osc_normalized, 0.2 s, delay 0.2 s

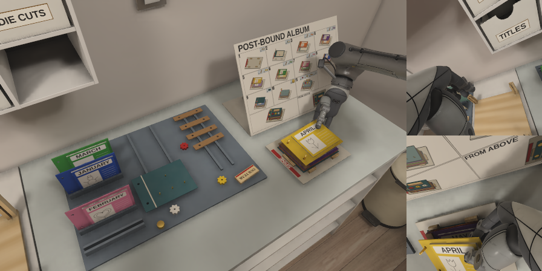R 350 -595 839, -16 97 -18, 12 -16 -98, 0, tips 17 42 133, 24 59 135, 6 58 135, -11 56 131. L 673 250 1167, 0 0 -100, -100 0 0, 104, tips 9 10 133, 25 -112 135, 7 -113 135, -11 -113 131. Base. Camera 280 118 1473, 40 -54 -74, -81 -59 0

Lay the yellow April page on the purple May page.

[0.003, -0.001, -0.009, -0.039, 0.018, 0.002, 0.99, 0.000, 0.000, 0.000, -0.001, -0.004, 0.000, 0.000, 0.000, 0.000, 0.000, 0.000, 0.000, 0.000, 0.000, 0.000, 0.000, 0.000, 0.000, -1.00, 0.000, 0.000, 0.000, 0.000, 0.000, 0.000, 0.000, 0.000, 0.000, 0.000, 0.000, 0.000, 0.000, 0.000, 0.000]
